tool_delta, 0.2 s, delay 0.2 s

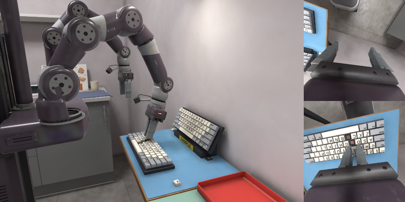R -19 317 751, -29 95 -10, -32 1 95, 17. L -149 192 1032, 0 100 0, -44 0 90, 94. Base. Camera 369, 0 22 98, 100 2 0

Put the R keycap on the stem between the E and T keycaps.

R498500506500500500495 L500500500 B500500500
